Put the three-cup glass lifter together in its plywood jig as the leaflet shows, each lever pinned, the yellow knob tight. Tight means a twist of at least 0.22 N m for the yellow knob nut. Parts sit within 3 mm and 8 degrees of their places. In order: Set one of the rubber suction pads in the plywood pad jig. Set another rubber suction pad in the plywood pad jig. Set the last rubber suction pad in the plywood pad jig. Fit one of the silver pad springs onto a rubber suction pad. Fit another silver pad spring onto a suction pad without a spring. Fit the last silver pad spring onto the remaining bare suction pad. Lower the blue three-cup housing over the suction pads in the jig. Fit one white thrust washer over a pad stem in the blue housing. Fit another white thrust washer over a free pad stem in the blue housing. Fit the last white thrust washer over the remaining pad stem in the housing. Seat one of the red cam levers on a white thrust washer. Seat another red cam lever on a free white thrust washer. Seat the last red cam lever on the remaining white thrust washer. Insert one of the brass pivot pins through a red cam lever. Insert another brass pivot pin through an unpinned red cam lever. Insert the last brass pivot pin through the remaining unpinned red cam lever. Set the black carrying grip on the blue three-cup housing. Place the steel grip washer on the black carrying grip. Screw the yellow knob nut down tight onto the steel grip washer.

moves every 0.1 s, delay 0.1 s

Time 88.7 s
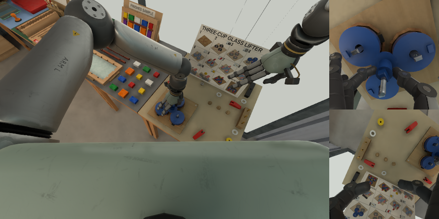C564 R585596325500600499400500499045t500468629i523601631m500531630r477601631e620492265 L508660332496600498589505545027t500524645i523417644m500479646r477423645e453541324

Lt500502500i500496498m500498500r500494497
Lt500506500i500492495m500495500r500490495
Lt500506500i500486491m500494500r500484492
Lt500504500i500490493m500496500r500484490
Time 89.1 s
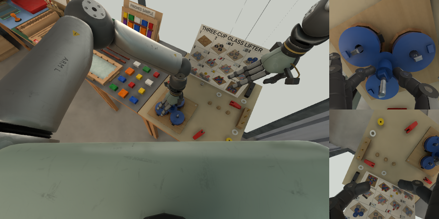C564 R585596325500600499400500499045t500468629i523601631m500531630r477601631e620492265 L508660332496600498589505545033t500527645i523413641m500475646r477416641e453541324

Li500489491r500487491
L499492499r500491493
L499483498i500493494r500494495
L497476498i500494495
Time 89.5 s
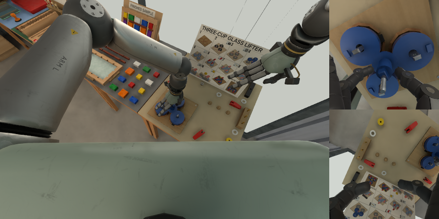C564 R585596325500600499400500499045t500468629i523601631m500531630r477601631e620492265 L508658332496600498589505545039t500529645i523404635m500473646r477400631e453540324

L495472499500499500500i500494495
L482477502500493499500i500496496r500499499
L466483503500487499500i500497497
L453488505500483499500i500498498
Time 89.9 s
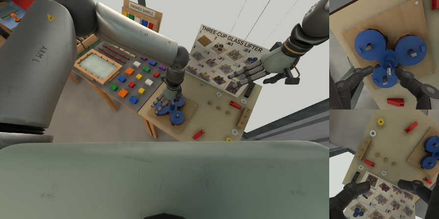C564 R585596325499600499400499499045t500468629i523601631m500531630r477601631e619492265 L503648333497600498586504551039t500529645i523400631m500473646r477398629e447533325

L448489506501480499500
L447489504500480499500e450490494
L448487503500482500500e451489491
L450485500501484500500e453491488
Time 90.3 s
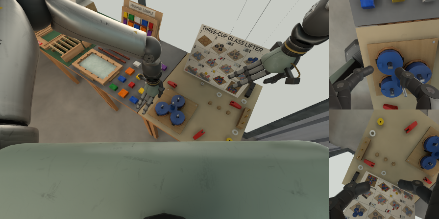C564 R585595325500600499400500499045t500468629i523601631m500531630r477601631e620492265 L481643335499600498568502574039t500529645i523398629m500473646r477398629e425529323

L450484498501486500500e452489484
L448483497500488500500e453488480
L449482496500489500500e455489477
L448482496500489500500e456491474
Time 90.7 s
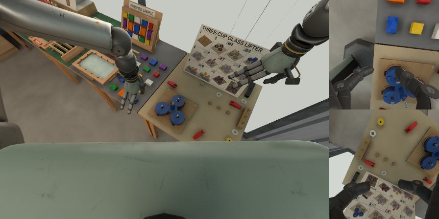C564 R585596325499600499400499499045t500468629i523601631m500531630r477601631e620492265 L459636335500600499551501586039t500529645i523398629m500473646r477398629e403524317

L450482496500489500500e457492471
L450482495500489500500e455503468
L451482495500490500500
L452483495501490500500
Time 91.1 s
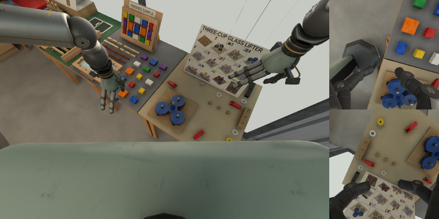C564 R585596325499600499400499499045t500468629i523601631m500531630r477601631e621492265 L438628333501600499536501593039t500529645i523398629m500473646r477398629e383522303

L455484496501490501500
L464487496500492501500
L476492497500495500500
L487496498500497500500
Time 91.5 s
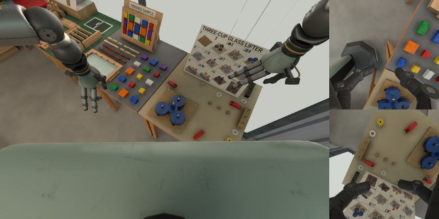C564 R586595325500600499400500499045t500468629i523601631m500531630r477601631e621492265 L422623333501600500524499597039t500529645i523398629m500473646r477398629e369523289

L496498499
L500499500500500501500
hold
hold
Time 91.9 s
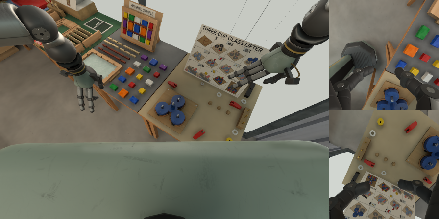C564 R585596325500600499400500499045t500468629i523601631m500531630r477601631e621492265 L418622332500600500522500598039t500529645i523398629m500473646r477398629e367523286

hold
hold
R501499498
hold
hold
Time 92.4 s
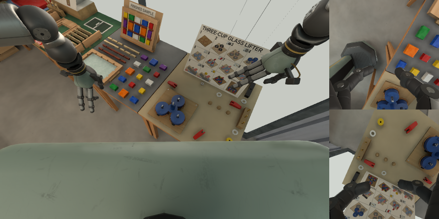C564 R586595325500600499400500499045t500468629i523601631m500531630r477601631e621492265 L418622332500600500522500598039t500529645i523398629m500473646r477398629e367523286

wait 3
R502499498500501500500
R506499498501503501500
R508499498502504501500
R510498497502504501500e504501492
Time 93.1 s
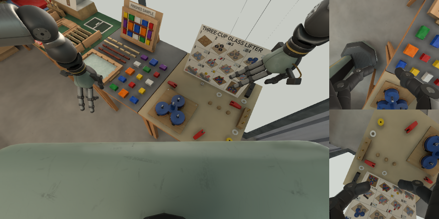C564 R587595324499600500400499501045t500468629i523601631m500531630r477601631e622493264 L418622332500600500522500598039t500529645i523398629m500473646r477398629e367523286

R512498496501505501500e504501491
R513499496502506502500e506504489
R514500496502507503500e508507487
R514500495502508503500e509509486
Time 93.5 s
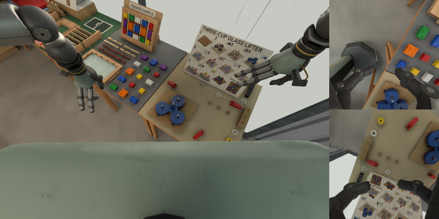C564 R592595324497600502400497508045t500468629i523601631m500531630r477601631e625495258 L418622332500600500522500598039t500529645i523398629m500473646r477398629e367523286

R515502494502509503500e510511485
R515504493502509504500e511513484
R513505493502509505500
R511506493502509505500
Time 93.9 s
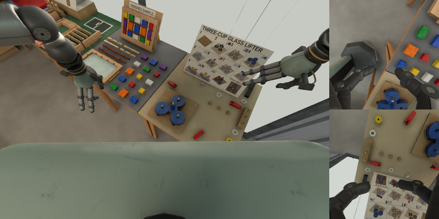C564 R597596322493600506402492519045t500468629i523601631m500531631r477601631e630500251 L418622332500600500522500598039t500529645i523398629m500473646r477398629e367523286

R510508493501509505500
R507511493501509506500 L500499499
R503513494501508507500e511525487
R499515495501507508500e511529490
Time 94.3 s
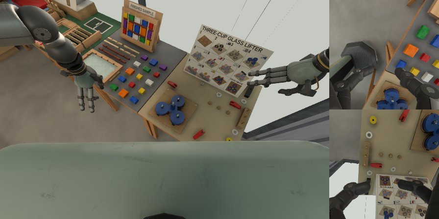C564 R602600320485598509407483532045t500468629i523601631m500531631r477601631e635509243 L418622332500600500522500598039t500529645i523398629m500473646r477398629e367523286

R496516496500506508500e511531493
R491517497500505508500e510532496
R486518499500504509500e509534499
R482518501500503509500e507535504
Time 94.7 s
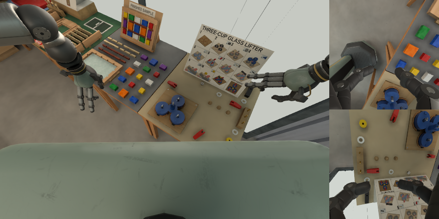C564 R600607319473595513414470542045t500468629i523601631m500531630r477601631e639521239 L418621332500600500522500598039t500529645i523398629m500473646r477398629e367523286

R478518503499502508500e506535509
R475517504499500507500e504533513
R471516505498499507500e502531518
R469513506499498506500e501527521
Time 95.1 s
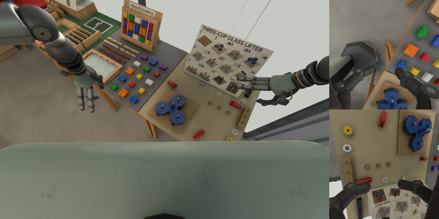C564 R592615320463592513420461545045t500468629i523601631m500531631r477601631e642536242 L418621332500600500522500598039t500529645i523398629m500473646r477398629e367523286

R467513506499496505500e499528523
R466510507499495504500e498524526
R467509506498494503500e496519529
R469507506498493502500e494513531
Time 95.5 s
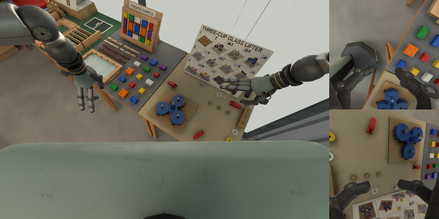C564 R578621323454589509421455543045t500468629i523601631m500531630r477601631e641547251 L418622332500600500522500598039t500529645i523398629m500473646r477398629e367523286

R469505506499493500500e493508533
R471504506499493498500e491503533
R474503505500492497500e490499533
R479502504500492496500e489497532
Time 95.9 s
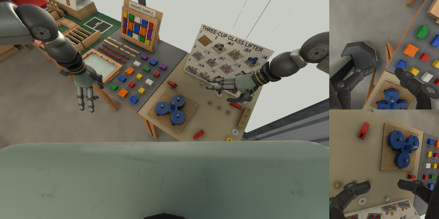C564 R565624326452588502418455536045t500468629i523601631m500531631r477601631e638550265 L418621332500600500522500598039t500529645i523398629m500473646r477398629e367523286

R482501504500493495500e488494532
R486501504500493494500e488489531
R491500505501493492500e487486529
R495498505501494491500e487484527
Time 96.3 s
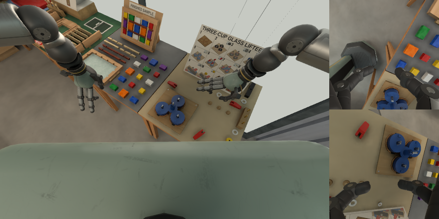C564 R556626328458591496412461526045t500468629i523601631m500531631r477601631e634547277 L418622332500600500522500598039t500529645i523398629m500473646r477398629e367524286

R498498505501495491500e487481524
R501498505502495491500e488481520
R504497505502496491500e488481517
R506496506502497491500e488480515
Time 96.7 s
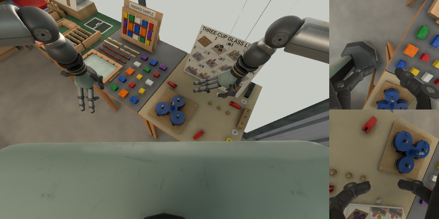C564 R555626331472596494405474517045t500468629i523601631m500531631r477601631e628540287 L418622332500600500522500598039t500529645i523398629m500473646r477398629e367524286

R508495506502497491500e487480514
R509494506502497491500e488479512
R509494505502498492500e489481510
R510494505502499493500e490485508
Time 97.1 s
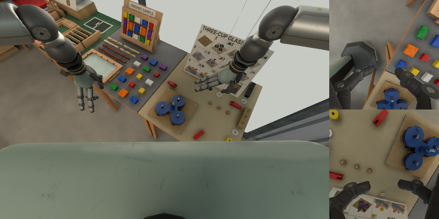C564 R559624334486599496402486511045t500468629i523601631m500531631r477601631e624531292 L418621332500600500522500598039t500529645i523398629m500473646r477398629e367523286

R510494505502499493500e491486507
R509495504502499494500e491487506
R507495503501499495500e494488504
R506496502501500496500e494492504
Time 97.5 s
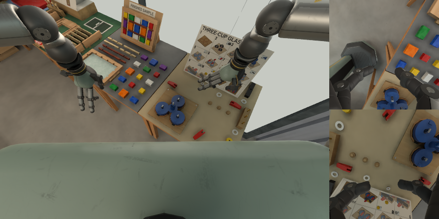C564 R563622337496600499401496509045t500468629i523601631m500531631r477601631e620525294 L418622332500600500522500598039t500529645i523398629m500473646r477398629e367523286

R505497501e495495503
R503498500501500499500e496496502
Re497498502
hold
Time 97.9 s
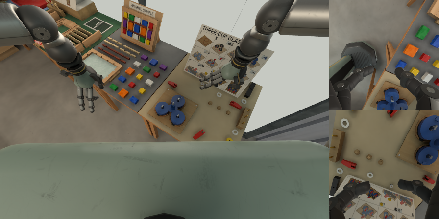C564 R565621338500600500400500509045t500468629i523601631m500531631r477601631e619522295 L419622332500600500522500598039t500529645i523398629m500473646r477398629e367523286

R500499499500500500500
hold
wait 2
R500495499
R502494500
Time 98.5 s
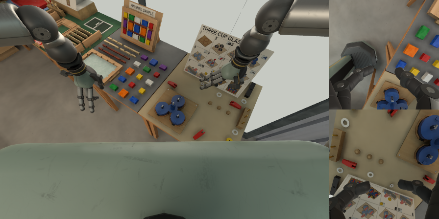C564 R565620338500600500400500509045t500468629i523601631m500531631r477601631e619521295 L418622332500600500522500598039t500529645i523398629m500473646r477398629e367523286

R507506505500501500500
R513522512500502500500
R517534517500503500500
R519538520500504500500
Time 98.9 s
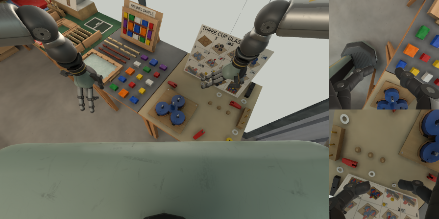C564 R569626342500600500401500511045t500468629i523601631m500531631r477601631e619524296 L419622332500600500522500598039t500529645i523398629m500473646r477398629e367523286

R520541520500504500500
R519539520501504500500e496527510
R519539519501504500500
R520540519501504500500
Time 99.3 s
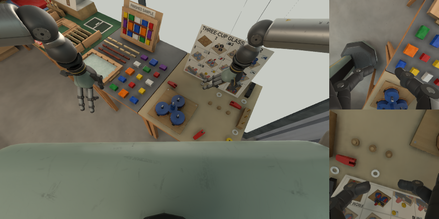C564 R578644351500600499402500518045t500468629i523601631m500531631r477601631e617533300 L418622332500600500522500598039t500529645i523398629m500473646r477398629e367523286

R519539520501504500500
R518538519501504500500
R514535515
R510531510501502500500
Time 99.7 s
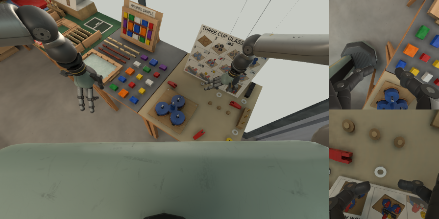C564 R585659359500600499403500523045t500468629i523601631m500531631r477601631e613544305 L418622332500600500522500598039t500529645i523398629m500473646r477398629e367523286

R505523504
R502518501
R501509499
R500502499
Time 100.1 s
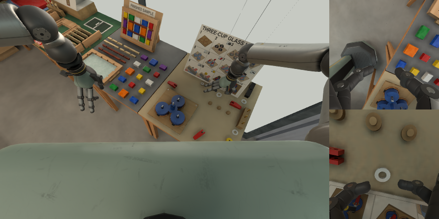C564 R588670362500600499403500524045t500468629i523601631m500531631r477601631e609551307 L418622332500600500522500598039t500529645i523398629m500473646r477398629e367523285

hold
hold
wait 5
R501508499e494504504
R502516499e492508504
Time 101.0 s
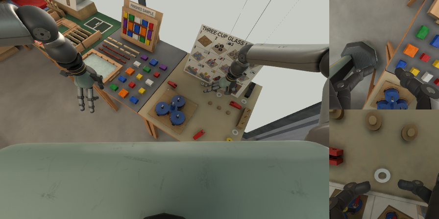C564 R588671362500600500403500524045t500468629i523601631m500531631r477601631e609552307 L418622332500600500522500598039t500529645i523398629m500473646r477398629e367523286

R501518498
R501515498
R500508499
Ri500502498r500502498
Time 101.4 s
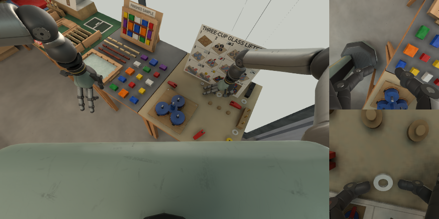C564 R589678362500600500403500524045t500468629i523601631m500531630r477601631e607555309 L418622332500600500522500598039t500529645i523398629m500473646r477398629e367523286

Rt500505500m500497501
Rt500509500m500494501
Rt500512500m500490500
Rt500510500m500489500
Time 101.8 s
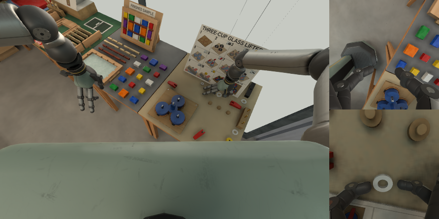C564 R589678362500600500403500524040t500471629i523600631m500528630r477600631e607556309 L419622332500600500522500598039t500529645i523398629m500473646r477398629e367523286

Rt500499500i500501499m500498500r500502499
Rt500499499i500498501m500497498r500498501
Ri500495504r500495504
Rt500502499i500494505m500496499r500494505
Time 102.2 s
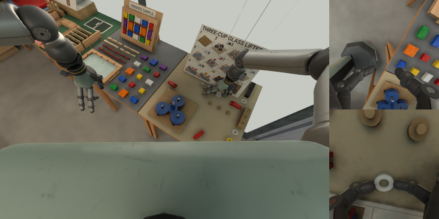C564 R589678362500600500403500524029t500476629i523600632m500523630r477601631e607556309 L419622332500600500522500598039t500529645i523398629m500473646r477398629e367523286

Ri500494505r500494505
Rt500504499r500494505
Ri500494504r500494505
Rr500494505
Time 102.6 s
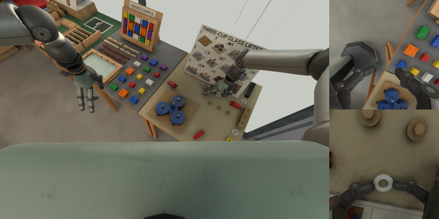C564 R589678362499600500403499524028t500476628i523597634m500521629r477598633e607556309 L419622332500600500522500598039t500529645i523398629m500473646r477398629e367523286

Ri500494504m500496499
Rt500504499i500493505
R503501497
R504499496
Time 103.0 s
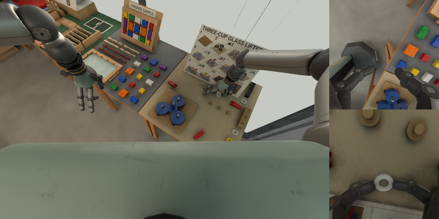C564 R588678362498600501403498524028t500476629i523596634m500521630r477597634e608556309 L419622332500600500522500598039t500529645i523398629m500473646r477398629e367523286

R503495496499501497500
R500491496i500493504
R490487495500504498500i500493504
R478483494500508499500i500494504
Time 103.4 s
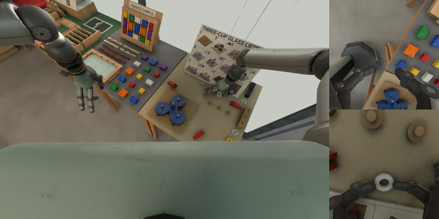C564 R589677361500600500403500525027t500477629i523592637m500522630r477593637e608554308 L418622332500600500522500598039t500529645i523398629m500473646r477398629e367523286

R467478493500512500500i500494503
R461476490500515500500
R458476490500516500500
R457476490500516500500
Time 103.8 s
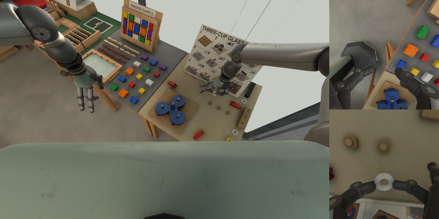C564 R578669359501600500408500538027t500477629i523584642m500522630r477592638e608551308 L418621332500600500522500598039t500529645i523398629m500473646r477398629e367523286

R456478490500516500500
R455481489500517500500
R454487488499517500500e477500515
R452493488500518500500e472502517
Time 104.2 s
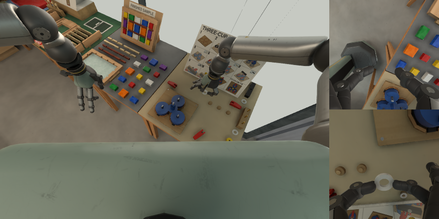C564 R557658355501600500422500563027t500477629i523582643m500522630r477592638e604550312 L419622332500600500522500598039t500529645i523398629m500473646r477398629e367523286

R452497489500518500500
R452499488500518500500
R454500490500517500500
R459502490500516501500
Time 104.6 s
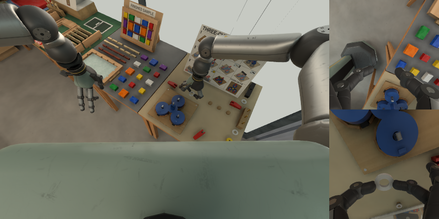C564 R536657350501600500442501581027t500477629i523582643m500522630r477592638e592552318 L419622332500600500522500598039t500529645i523398629m500473646r477398629e367523286

R474506493500511501500
R487511495500505500500
R497508498
hold
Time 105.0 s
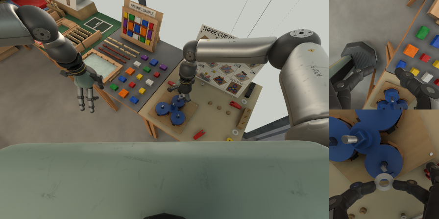C564 R523660347501600499456501590027t500477629i523582643m500522630r477592638e583557321 L419622332500600500522500598039t500529645i523398629m500473646r477398629e368523286

R501499499501500501500
hold
R501499498500500500500
R500500499
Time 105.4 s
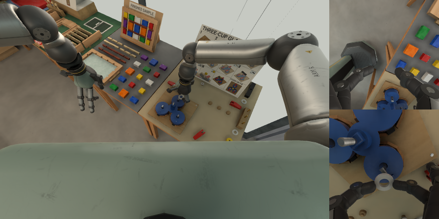C564 R522660347501600500456500590027t500477629i523582643m500522630r477592638e583557321 L419622332500600500522500598039t500529645i523398629m500473646r477398629e367523286

R497501497501500500500
R494502495503500500500
R493503494503500499500
R494503494503500499500
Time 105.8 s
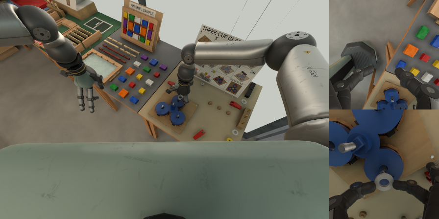C564 R521661346501600502456499590027t500477629i523582643m500522630r477592638e582558321 L419622332500600500522500598039t500529645i523398629m500473646r477398629e367523286

R497501496
hold
hold
hold
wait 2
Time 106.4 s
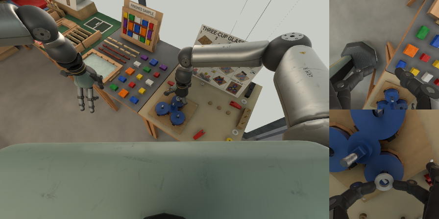C564 R519662345502600504456497590027t500477629i523582643m500522630r477592638e581559322 L419622332500600500522500598039t500529645i523398629m500473646r477398629e367523286

R502500499
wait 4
R500499499
R500500499e498498501
R500503499e498498501
R500504499
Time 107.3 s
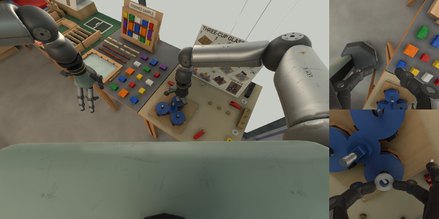C564 R519662345502600504456497590027t500477629i523582643m500522630r477592638e581558322 L419622332500600500522500598039t500529645i523398629m500473646r477398629e367523286

R501504499
R501504499
R501505499
R501505499m500496499
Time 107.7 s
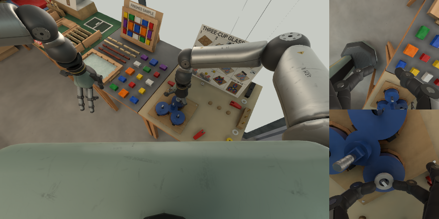C564 R519664345502600504456497590024t500478628i523582643m500520629r477592638e580559322 L419622332500600500522500598039t500529645i523398629m500473646r477398629e368523286

R501505499t500502500
R501503499t500501501i500521486m500500502r500511491
R501501499t500503501m500497502
Rt500504501
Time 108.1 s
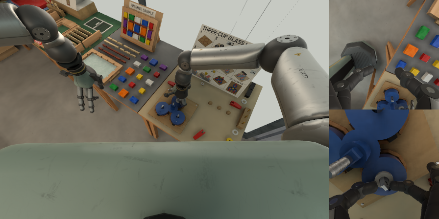C564 R519666345502600504456497590019t500480628i523587640m500517629r477594637e579560322 L419622332500600500522500598039t500529645i523398629m500473646r477398629e367523286

Rt500504500m500496500
Rt500504500m500495500
Rt500504500m500501500
Rt500504500m500501500
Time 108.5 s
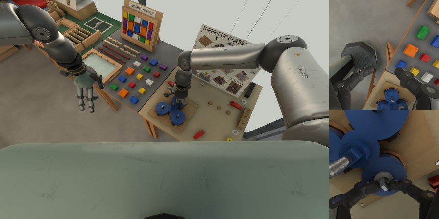C564 R519666345502600504456497590013t500484629i523603629m500514631r477602630e580560322 L419622332500600500522500598039t500529645i523398629m500473646r477398629e368523286

Rt500504500
Rt500504500
Rt500495500m500501500
Rt500490499m500504499
Rt500485500m500509499
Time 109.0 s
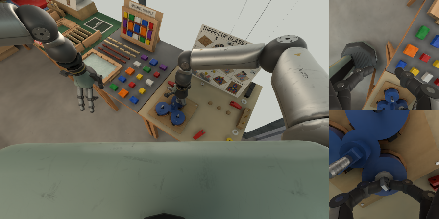C564 R519666345502600504456497590010t500488629i523603629m500515631r477602629e580560322 L419622332500600500522500598039t500529645i523398629m500473646r477398629e367523286

Rt500487500m500510500
Rt500488500m500511500
hold
Rm500504500
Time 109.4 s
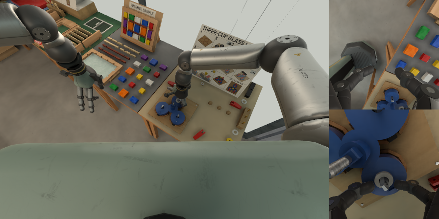C564 R519666345502600504456497590032t500475629i523603629m500524630r477602629e580560322 L419622332500600500522500598039t500529645i523398629m500473646r477398629e368523286

Rt500498500
hold
hold
R501496499
R502485498
